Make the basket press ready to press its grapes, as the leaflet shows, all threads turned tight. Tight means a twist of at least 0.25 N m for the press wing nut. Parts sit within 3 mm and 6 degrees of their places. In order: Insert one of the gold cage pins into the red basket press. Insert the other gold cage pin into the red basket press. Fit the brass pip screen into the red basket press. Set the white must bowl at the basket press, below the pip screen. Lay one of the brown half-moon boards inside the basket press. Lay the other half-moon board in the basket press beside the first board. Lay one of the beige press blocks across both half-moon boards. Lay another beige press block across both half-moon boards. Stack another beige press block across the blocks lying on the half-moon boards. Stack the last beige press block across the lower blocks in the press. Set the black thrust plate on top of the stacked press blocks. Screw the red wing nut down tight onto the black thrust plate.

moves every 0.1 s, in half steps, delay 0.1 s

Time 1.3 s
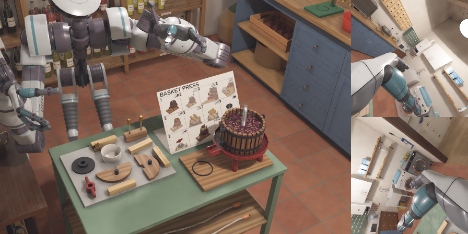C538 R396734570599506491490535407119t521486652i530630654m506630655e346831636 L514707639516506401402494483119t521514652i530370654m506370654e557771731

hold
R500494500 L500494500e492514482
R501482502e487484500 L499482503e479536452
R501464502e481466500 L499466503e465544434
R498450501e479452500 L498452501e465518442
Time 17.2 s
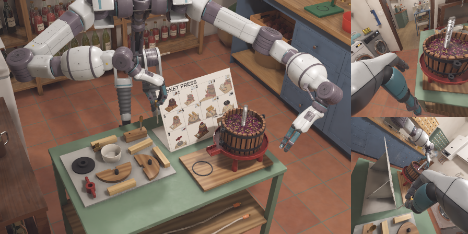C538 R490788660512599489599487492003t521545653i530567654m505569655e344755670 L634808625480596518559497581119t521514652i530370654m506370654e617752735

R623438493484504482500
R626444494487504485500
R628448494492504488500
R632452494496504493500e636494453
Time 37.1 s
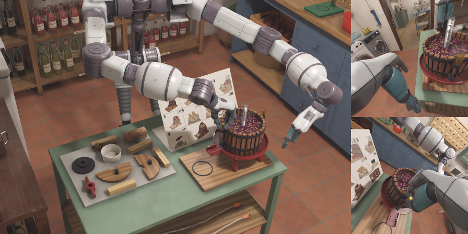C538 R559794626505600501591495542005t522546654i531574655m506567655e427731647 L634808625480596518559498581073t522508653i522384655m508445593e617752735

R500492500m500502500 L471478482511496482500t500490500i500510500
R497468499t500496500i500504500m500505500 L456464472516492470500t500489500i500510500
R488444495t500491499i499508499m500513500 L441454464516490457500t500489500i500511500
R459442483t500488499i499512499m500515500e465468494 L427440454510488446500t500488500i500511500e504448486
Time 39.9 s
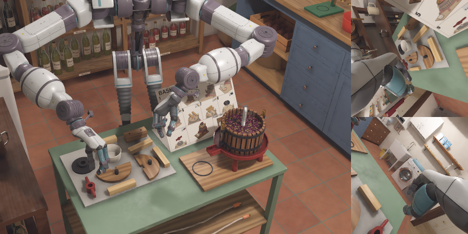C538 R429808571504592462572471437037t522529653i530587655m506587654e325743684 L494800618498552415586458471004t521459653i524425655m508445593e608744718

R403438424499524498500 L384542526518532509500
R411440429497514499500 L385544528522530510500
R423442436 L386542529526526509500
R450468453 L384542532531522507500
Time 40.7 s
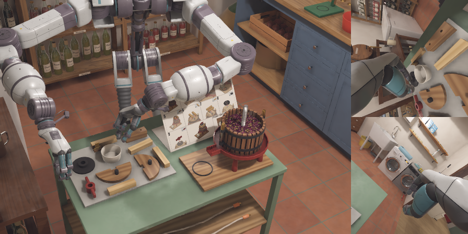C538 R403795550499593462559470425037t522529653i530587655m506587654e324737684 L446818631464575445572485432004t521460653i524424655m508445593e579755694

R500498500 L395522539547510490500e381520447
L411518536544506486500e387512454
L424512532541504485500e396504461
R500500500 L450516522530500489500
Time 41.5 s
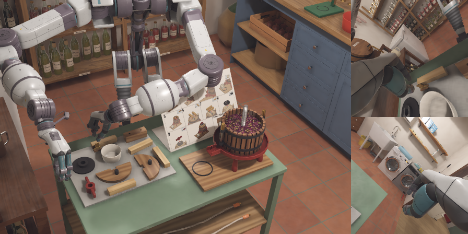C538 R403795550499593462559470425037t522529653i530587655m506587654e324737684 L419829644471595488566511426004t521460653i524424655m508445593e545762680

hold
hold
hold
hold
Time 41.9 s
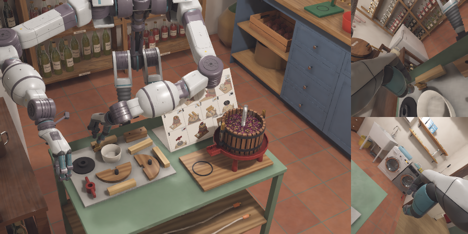C538 R403795550499592462559470425037t522529653i530587655m506587654e324737684 L419831644471595488566511426004t521460653i524424655m508445593e545763681

Rt500498500i500502500m500502500 L501508502
Rt500495500i500505500m500506500 L500514506500502500500
Rt500491500i500508500m500509500 L500520506
Rt500489500i500510500m500511500 L501522504500502500500e498506501
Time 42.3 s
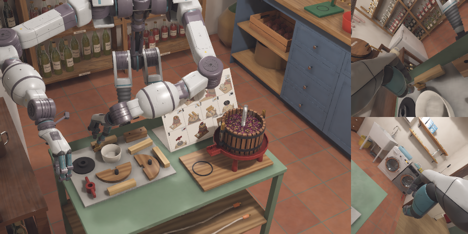C538 R403795550499592462559470425044t522526653i530590655m506590654e324737684 L419833645471595488566511425004t521460653i524424655m508445593e545764681

Rt500489500i500511500m500511500 L501526502
Rt500489500i500511500m500511500 L500524500
Rt500489500i500511500m500511500 L500520500
Rt500488500i500511500m500511500 L500516500
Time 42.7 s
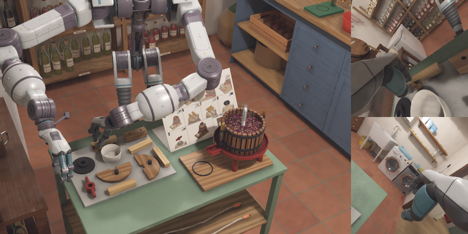C538 R403795550499592462559470425071t522513654i530604655m506604655e324737684 L419837645471595488565511425004t521460653i524424655m508445593e544766681

Rt500488500i500511500m500511500
Rt500488500i500511500m500511500
Rt500489500i500510500m500511500
Rt500492500i500508500m500508500
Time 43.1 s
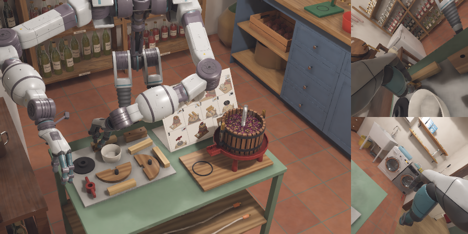C538 R403795550499592462559470425100t521498654i530618655m506618655e324737684 L419839645471595488565511425004t521460653i524424655m508445593e544767682

Ri500505500m500505500
hold
Lt500495500i500503500
Lt501494500i501505500
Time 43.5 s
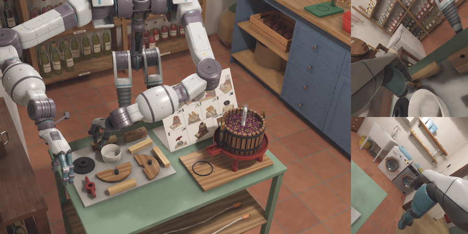C538 R403795550499592462559470425113t521492653i530625655m505625655e324737684 L419839645471595488565511425004t521460653i524424655m508445593e544767682

Lt501494500
Lt500495500i500505500
Lt500495500i500505500
Lt500495500i501505500
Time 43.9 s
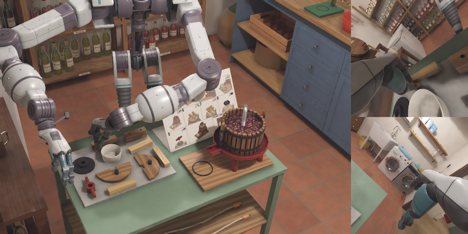C538 R403795550499592462559470425113t521492653i530625655m505625655e324737684 L419839645471595488565511425000t521453654i524430655m508445593e544767682

L500498500t500497499i500503499
L500492500t501492497i502508497m500500498
L500482500t501487494i502513494m500501496
L500472500t502485494i503515494
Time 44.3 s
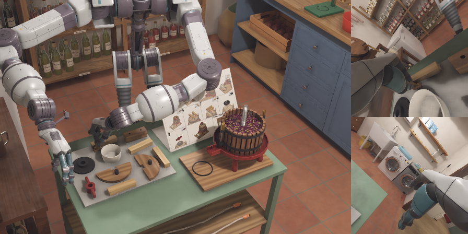C538 R403795550499592462559470425113t521492653i530625655m505625655e324737684 L419838645471595488565511425000t522451653i525432655m508445592e544767682

L500466500m500500496e506478494
L500460500m500500496e506474494
L508456504498504501500m500500496e513472496
L521454512496512501500m500500496e525474499
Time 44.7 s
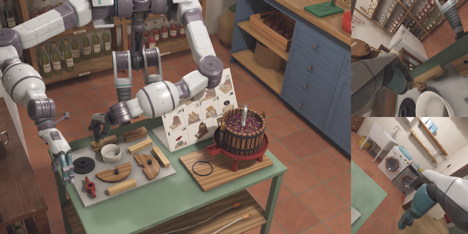C538 R403795550499592462559470425113t521492653i530625655m505625655e324737684 L419831645471595488565511425000t522450653i526433654m508446586e545763681

L540446521490518501500e542468501
L559430528486522502500m500500496e561458508
L579418526480520502500e585444517
L600418517473514502500m500499497e606440530
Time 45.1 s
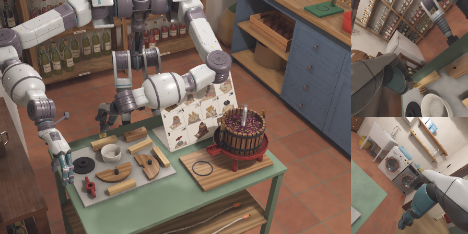C538 R403795550499592462559470425113t521492653i530625655m505625655e324737684 L428819649468593484555505417000t522450653i526433654m509446582e554757681

L613430500469498501500e623442545
L622444481465480503500e633448563
R507496515499502498500 L624456468466464506500m500499499e636458581
R517492541501508496500 L623466459468452512500e632470593
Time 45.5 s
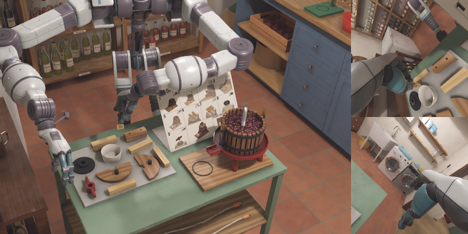C538 R403795550499592462559470425113t521492653i530625655m505625655e324737684 L450805647468587461560487421000t522450653i526433654m509445580e577745690

R530488575501516491500 L622468455471444515500
R539484603501524489500 L620470456474440518500
R542488621498532486500 L622468460477440522500
R546498628495538485500e468514546 L625470465481442525500
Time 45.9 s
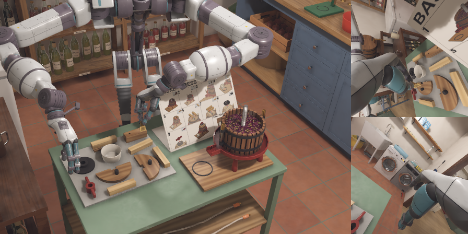C538 R409793566500593462547466418113t521492653i530625655m506625655e318739691 L475798637480574436587483453000t522450653i526433654m508444579e602740709

R544520629498542480500 L628474468485442526500
R543538623500544475500 L631478470490442528500
R536562615508544470500 L632490473498442528500
R533578607515544466500 L632500473506444525500
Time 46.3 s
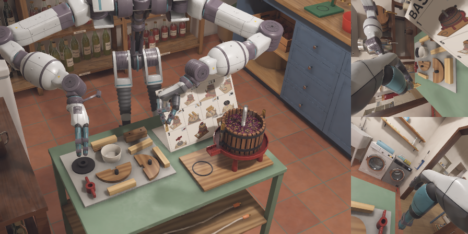C538 R418797592504592460515460410113t521492653i530625655m506625655e313743699 L501793631495566425600498492000t522450653i526433654m508444579e618744732

R531586599524542461500e507536502 L631510471514444525500
R532592595529540459500e510534499 L631522470520444523500
R535588592532536461500 L625528469526444521500
R544586593532532463500 L613530471527448519500
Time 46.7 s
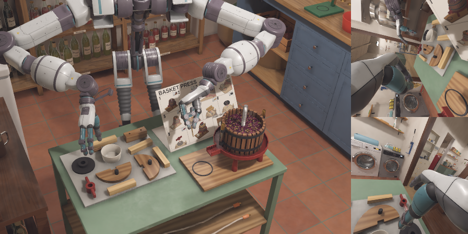C538 R424813612520594471479475406113t521492653i530625655m506625655e314750701 L528795626511575434594513531000t522450653i526433654m508444579e624749749

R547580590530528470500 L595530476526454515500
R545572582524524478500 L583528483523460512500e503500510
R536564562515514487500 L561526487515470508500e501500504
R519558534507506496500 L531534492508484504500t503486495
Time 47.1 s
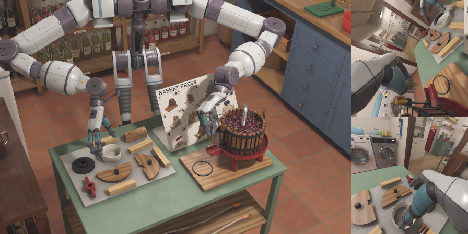C538 R434828630535592482459498409113t521492653i530625655m506625655e317759700 L548801622519586453579515560000t522450653i526433654m508444579e625750753

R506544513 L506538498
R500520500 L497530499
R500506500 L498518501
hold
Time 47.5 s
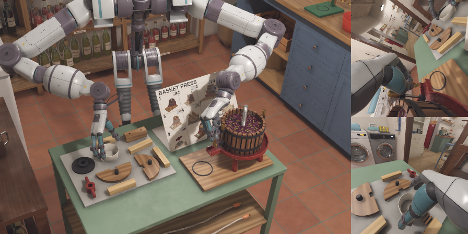C538 R435835632535592483458500409113t521492653i530625655m506625655e319764700 L550807621520587455576515563000t522450653i526433654m508444579e625752753

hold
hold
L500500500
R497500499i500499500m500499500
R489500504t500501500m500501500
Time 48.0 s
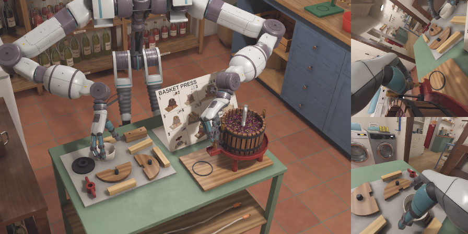C538 R436835633535592483458500409113t521492653i530625655m506625655e319765700 L550808622520587455576515563000t522450653i526433654m508444579e625752753

R476500510t500503501i500498501m500499500
R472502511t500499500i500499500
R473506508t500499500i499500500m500501500
R485514505t500505501i500498500m500499500e490488507
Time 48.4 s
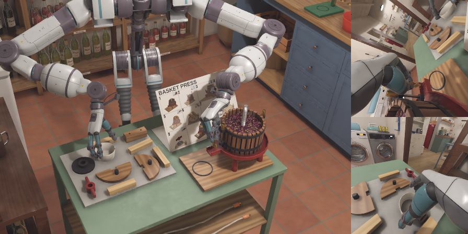C538 R431835634535592483458500409111t521492654i530622655m506624655e316762703 L550808622520587455576515563000t522450653i526433654m508444579e625752753

R492522502t500511502i500494501m500497500
R498528501t500514502i500492501m500495500
R500530500t500510501i500493501
R500522500t500492498i500504499m500500499
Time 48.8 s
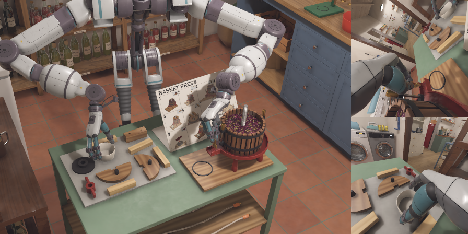C538 R430840635535592483458500409095t522504656i530616656m506621655e315762704 L550808622520587455576515563000t522450653i526433654m508444579e625752753

R498514501m500501500
hold
R500502500t500496499i500502499m500501500
hold
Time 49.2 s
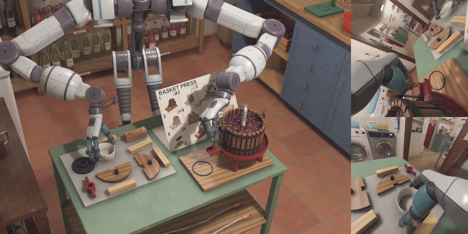C538 R430842635535592483458500409107t521494653i530621655m506622654e315763704 L550808622520587455576515563000t522450653i526433654m508444579e625752753

hold
Rt500503500i500498500m500496500
Rt500506500i500494500m500493500
Rt500509500i500491500m500490500
Rt500510500i500490500m500489500
Rt500511500i500490500m500489500
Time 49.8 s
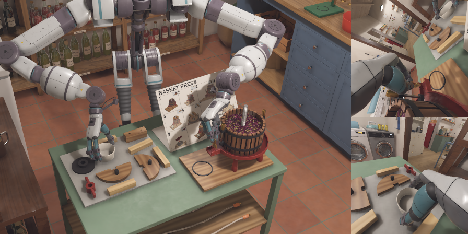C538 R430842635535592483458500409092t522502654i530614655m506613654e316763704 L550808622520587455576515563000t522450653i526433654m508444579e625752753

Rt500511500i500501500m500489500
Rt500499500i499500500m501500500
Rt500504500i500496500m500499500
Rt500510500i500491500m500497499
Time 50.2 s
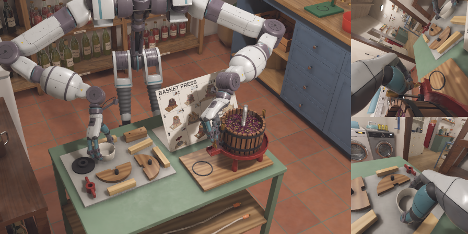C538 R430842635535592483458500409084t522506653i529611655m506608655e316763704 L550808622520587455576515563000t522450653i526433654m508444579e625752753

Rt500514500i500491500m500495499
R500488500 Lt504486495
R502468499t500515500i500490500m500494500
R519454486t501515500
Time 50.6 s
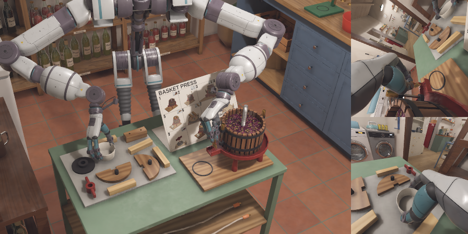C538 R430841635535592483458500409081t521507653i530609655m506608654e316763704 L550808622520587455576515563000t523450653i526433654m508444579e625752753

R549452464
R578454442502498499500e559524433
R597454430502496499500e576526420
R605456425500488500500e578522421
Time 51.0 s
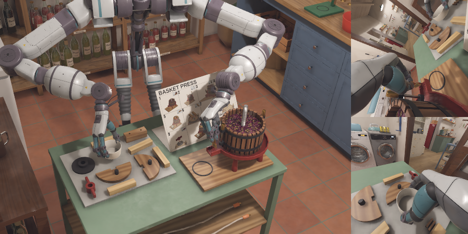C538 R440831627536592484458500409081t521507653i530608655m506608655e321765698 L550808622520587455576515563000t523450653i526433654m508444579e625752753

R606460425498478501500e575514426
R606462425498466501500e569502432
R606464425499456498500e564490438
R609468426499448498500e564484442
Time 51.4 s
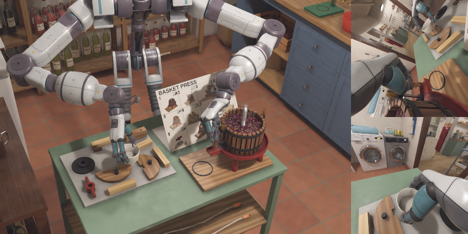C538 R462824612537592491475500403081t521507653i530608655m506607655e336768682 L550808622520587455576515563000t523450653i526433654m508444579e625752753

R611474426499442498500e568480441
R613482425499438498500e575478439
R613492427499438496500e585478438
R615506431497440497500e597482440
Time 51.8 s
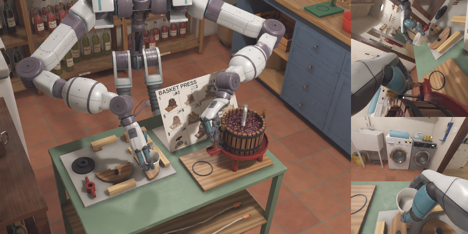C538 R485820598537593507515502401081t521507653i530608655m506607655e351764670 L550808622520587455576515563000t523450653i526433654m508444579e625752753

R609522434497442497500
R603544441499444496500
R596560445499450496500
R590570453497456497500
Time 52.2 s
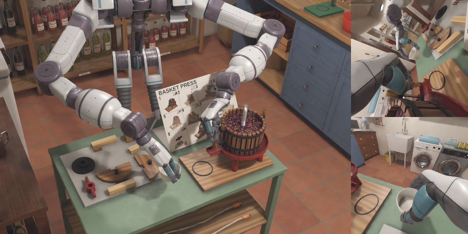C538 R507825587532592522553501416081t521507653i530608655m506607655e373761658 L550808622520587455576515563000t523450653i526433654m508444579e625752753

R587564469497464499500
R581550485497472499500
R566528504
R544514513497496499500e535504499
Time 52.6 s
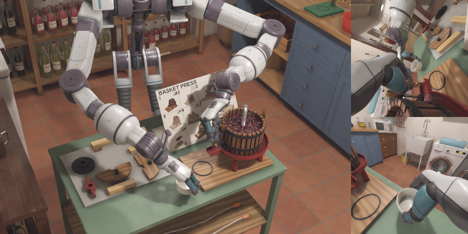C538 R524837582527592529572501431081t521507653i530608655m506607655e399768655 L550808621520587455576515563000t523450653i526433654m508444579e625752753

R521504512
hold
hold
hold
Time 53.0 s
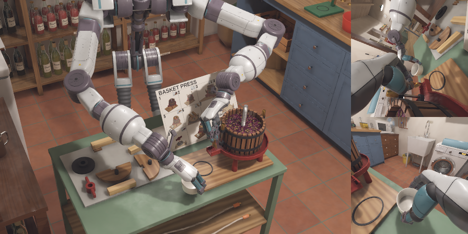C538 R528837584527592529572500431081t521507653i530608655m506607655e404769655 L550808622520587455576515563000t523450653i526433654m508444579e625752753

hold
L501502504497500499500
L500506506495502497500
L500510508495502497500
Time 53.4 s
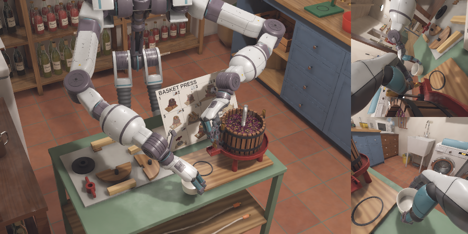C538 R528838584527592528572500431081t521507653i530608655m506607655e404769655 L550808622521587454576515563000t523450653i526433654m508444579e625752754

L502510506
L501510502497500499500
L500508500
L499508503
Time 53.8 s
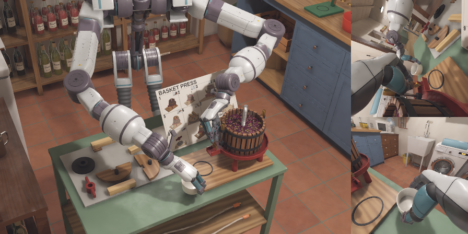C538 R528838584527592528572500431081t521507653i530608655m506607655e404769655 L550810623521585452577515562000t523450653i526433654m508444579e625754755

L497504505
L495502506500498500500
L492500502500494500500
Rt502515500m500494499 L491500499500490500500
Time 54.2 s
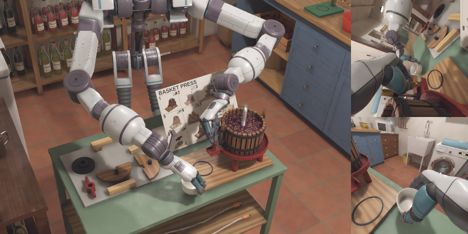C538 R528838584527592528572500431081t521507653i530608655m506607655e404769655 L549811623522585452576515563000t523450653i526433654m508444579e625754756

L489500497500486500500
hold
L499500504500504500500
L504500507500514500500
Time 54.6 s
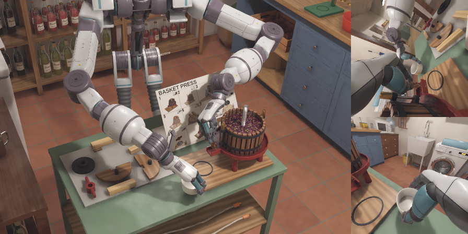C538 R528838584527592528572500431081t522507653i530608655m506607654e404769655 L548811623525585454572515568000t523450653i526433654m508444579e624757754

L506502506503514501500
L503504501503508503500
L501502497503502503500
L499504498
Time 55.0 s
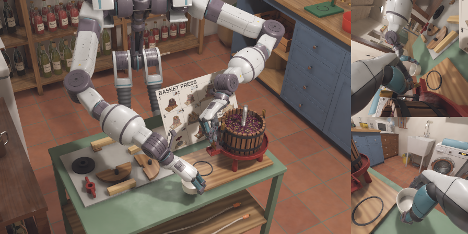C538 R528838584527592528572500431081t522507653i530608655m506607654e404769655 L549811624520586453577516562000t523450653i526433654m508444579e625754756

L500502500503500501500
hold
hold
hold
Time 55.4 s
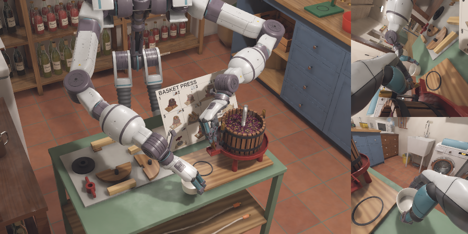C538 R528838584527592528572500431081t522507653i530608655m506607654e404769655 L548812624520587454577515562000t523450653i526433654m508444579e625754755

L500502500500504500500
L502502499502512499500
L502502499502518499500
L502502499503522501500
